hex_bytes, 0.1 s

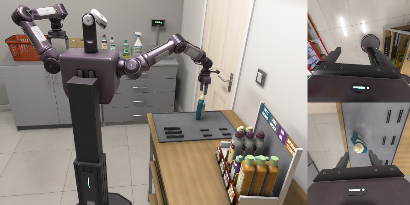R 380 729 1639, 1 100 0, 19 0 -98, 61. L -645 479 1732, 0 100 0, 99 0 -10, 110. Base. Camera 959, 2 45 89, 100 -3 0

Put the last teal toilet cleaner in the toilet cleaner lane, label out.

80280688E7FE7F87FC726800800800800800800000800800800
